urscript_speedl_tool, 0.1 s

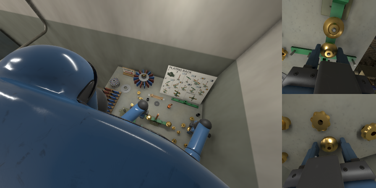R 439 898 130, 0 100 0, 57 0 82, 61. L 15 837 244, 1 100 0, -33 0 -94, 46. Base. Camera 1752, 0 88 48, 100 0 0

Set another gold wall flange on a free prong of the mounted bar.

speedl(in_tool([0.000, 0.000, 0.000, 0.00, 0.00, 0.00]), a=5) # right
rq_move(89) # right
speedl(in_tool([0.001, -0.003, 0.008, 0.00, 0.00, 0.00]), a=5) # left
rq_move(154) # left
set_base([0.000, 0.000, 0.00])
